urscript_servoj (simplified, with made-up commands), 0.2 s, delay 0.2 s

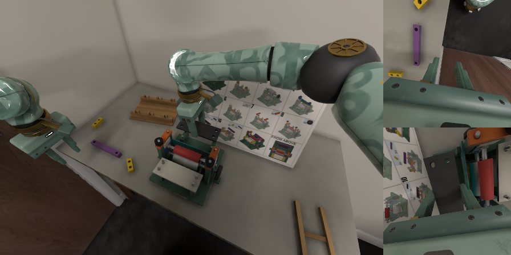R joints 106 2 -110 68 136 -105 32, 524 -24 130, -9 -19 -98, -90 43 0, 55. L joints 98 75 -96 118 117 -101 137, 419 362 130, 0 0 -100, -89 45 0, 35. Torso joints 282. Base. Head 0 49. Camera 168 0 535, 66 0 -75, 0 -100 0
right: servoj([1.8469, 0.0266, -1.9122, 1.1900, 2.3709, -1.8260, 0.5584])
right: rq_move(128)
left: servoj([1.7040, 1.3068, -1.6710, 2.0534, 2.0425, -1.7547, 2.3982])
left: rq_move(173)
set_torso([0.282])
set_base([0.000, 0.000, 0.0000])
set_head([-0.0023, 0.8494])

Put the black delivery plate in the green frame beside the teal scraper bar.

right: servoj([1.7845, 0.0209, -1.9229, 1.1708, 2.3013, -1.7784, 0.5420])
right: rq_move(151)
set_base([0.000, 0.000, 0.0001])
